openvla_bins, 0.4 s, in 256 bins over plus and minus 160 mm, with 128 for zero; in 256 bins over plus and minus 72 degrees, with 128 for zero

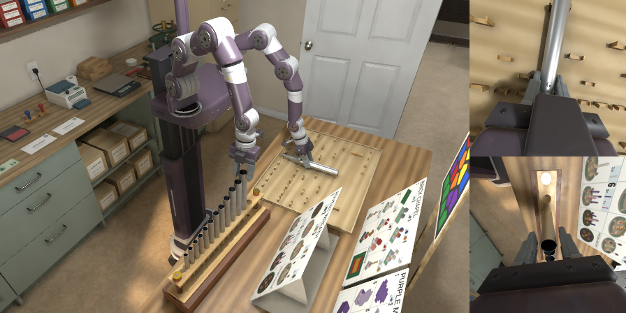R 31 65 1239, -3 82 57, 89 28 -36, 44. L 366 32 1711, 37 83 42, -48 56 -67, 30. Base. Camera 1147, 0 -77 -63

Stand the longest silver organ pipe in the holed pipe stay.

128 125 126 128 128 128 123 128 125 125 128 128 128 63 128 128 128
